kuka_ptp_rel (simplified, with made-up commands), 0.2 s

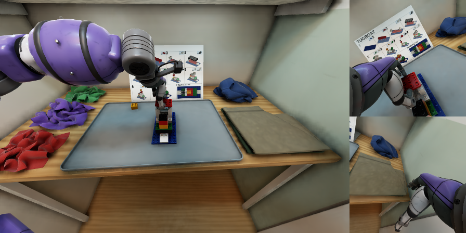R joints 131 78 -73 116 -106 83 -134, 514 -335 165, 0 0 -100, 99 -14 0, 96, tips 15 -12 123, 21 106 124, 4 106 125, -13 107 122. L joints 147 57 -102 120 66 -81 89, 547 204 121, 4 -10 -99, -93 -37 0, 26, tips 17 -19 107, 17 -75 108, 6 -45 63, -10 -42 56. Torso joints 276. Base. Head 21 39. Camera 205 30 369, 72 27 -63, 35 -94 0

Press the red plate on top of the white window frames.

R: PTP_REL {A1 -0.03, A2 0.00, A3 -0.02, A4 -0.07, A5 0.00, A6 -0.05, A7 -0.05}
L: PTP_REL {A1 -1.36, A2 2.81, A3 0.74, A4 1.55, A5 -1.18, A6 3.82, A7 0.46}
L: GRIP(10.9)
